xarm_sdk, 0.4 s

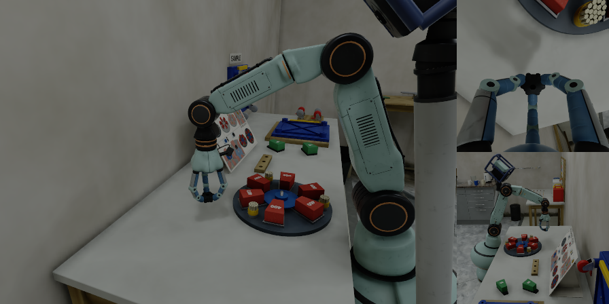R 430 49 96, 0 0 -100, -54 84 0, 28, tips 0 -22 146, 19 11 146, -20 11 146. Base. Camera 147 674 499, 31 -88 -36, -94 -33 0
arm.set_servo_cartesian([430.0, 48.7, 95.7, 179.9, 0.0, -147.4])
arm.set_gripper_position(169)
arm.move_thumb(0.0, -21.6, 145.9)
arm.move_index(18.6, 11.1, 145.6)
arm.move_middle(-20.2, 11.0, 145.8)
base.move(0.0, 0.0, 0.0)

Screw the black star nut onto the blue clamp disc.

arm.set_servo_cartesian([349.6, -16.2, 96.2, 179.9, -0.6, -142.3])
arm.set_gripper_position(81)
arm.move_thumb(0.0, -7.2, 139.5)
arm.move_index(1.3, 1.1, 136.4)
arm.move_middle(-2.3, 0.2, 136.4)
base.move(0.0, -0.2, 0.0)
